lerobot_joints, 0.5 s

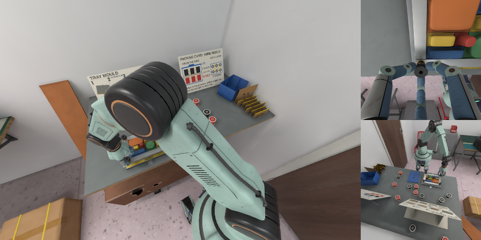R joints -41 35 99 -8 41 169, 371 339 890, -1 -1 -100, -54 -84 1, 24, tips 0 -19 145, 17 9 146, -18 11 146. Torso joints 278. Base. Head -25 52. Camera 41 178 1521, 56 -26 -79, -42 -91 0
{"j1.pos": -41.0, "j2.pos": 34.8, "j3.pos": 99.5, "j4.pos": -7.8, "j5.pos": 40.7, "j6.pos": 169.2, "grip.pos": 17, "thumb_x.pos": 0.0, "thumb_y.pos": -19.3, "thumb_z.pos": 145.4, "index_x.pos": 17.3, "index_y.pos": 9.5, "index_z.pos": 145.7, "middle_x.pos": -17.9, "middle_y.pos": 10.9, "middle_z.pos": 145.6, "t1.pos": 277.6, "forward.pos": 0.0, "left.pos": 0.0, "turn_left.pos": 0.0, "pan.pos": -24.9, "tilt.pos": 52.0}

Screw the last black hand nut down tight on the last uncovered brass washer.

{"j1.pos": -41.2, "j2.pos": 34.7, "j3.pos": 99.8, "j4.pos": -8.3, "j5.pos": 40.5, "j6.pos": 145.3, "grip.pos": 21, "thumb_x.pos": 0.0, "thumb_y.pos": -22.6, "thumb_z.pos": 145.4, "index_x.pos": 20.6, "index_y.pos": 10.7, "index_z.pos": 145.8, "middle_x.pos": -20.3, "middle_y.pos": 13.1, "middle_z.pos": 145.8, "t1.pos": 277.6, "forward.pos": 0.0, "left.pos": 0.2, "turn_left.pos": 0.0, "pan.pos": -25.0, "tilt.pos": 51.9}
